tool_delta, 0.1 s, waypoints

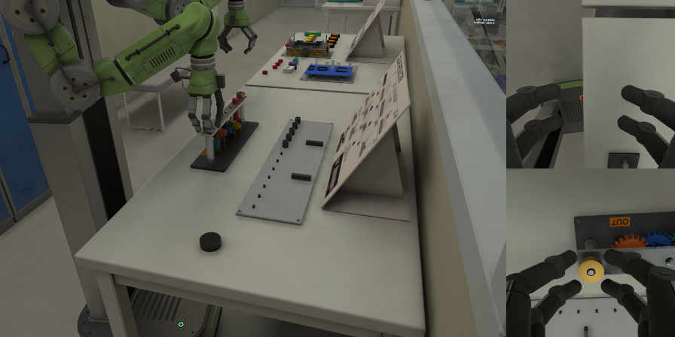R -128 422 986, 0 100 0, 31 0 95, 27, tips 18 -21 146, 18 22 146, -18 19 146, -18 -19 145. L -67 374 1574, 0 100 0, 95 0 -30, 59, tips 18 38 138, 18 -37 138, -18 -38 138, -18 38 138. Base. Camera 544, -1 49 87, 100 3 0

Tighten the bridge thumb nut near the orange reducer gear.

R501500500500500446501t501499500i500500500m500501500r500497501 L500500500500500500501t500501500i500500500m500500500r500500500 B500500500
